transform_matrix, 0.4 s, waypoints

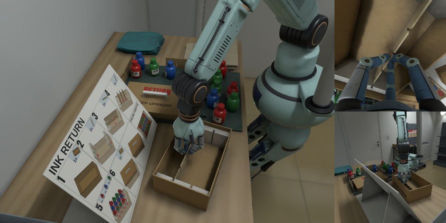R 335 410 59, -2 3 -100, 97 -23 -3, 0, tips 0 -10 146, 6 5 146, -5 5 146. Base. Camera 304 931 732, 13 -71 -69, -98 -17 -1
matrix: 0.234 0.972 -0.022 0.335 0.972 -0.234 0.026 0.410 0.020 -0.027 -0.999 0.059; gripper: 0.000; thumb: 0.000 -0.010 0.146; index: 0.006 0.005 0.146; middle: -0.005 0.005 0.146
base: 0.000 0.000 0.000

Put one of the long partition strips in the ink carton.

matrix: 0.234 0.972 -0.020 0.336 0.972 -0.233 0.027 0.410 0.022 -0.026 -0.999 0.054; gripper: 0.008; thumb: 0.000 -0.015 0.147; index: 0.010 0.007 0.146; middle: -0.009 0.007 0.146
